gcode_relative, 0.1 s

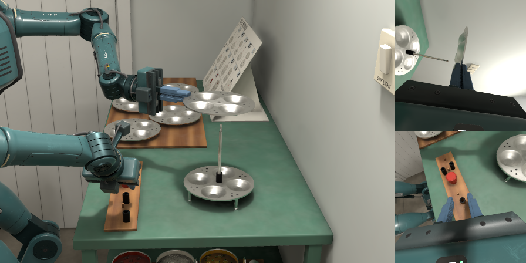R 381 -263 65, 26 66 -71, 93 -36 2, 32. L 549 -142 219, 78 -62 1, 0 2 100, 3. Base. Camera 305 -1276 628, 22 89 -40, 97 -23 2

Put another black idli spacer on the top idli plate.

T2 G91 G1 X-1.3 Y-10.6 Z1.7 A0.7 B-0.4 C-1.3 S0.0
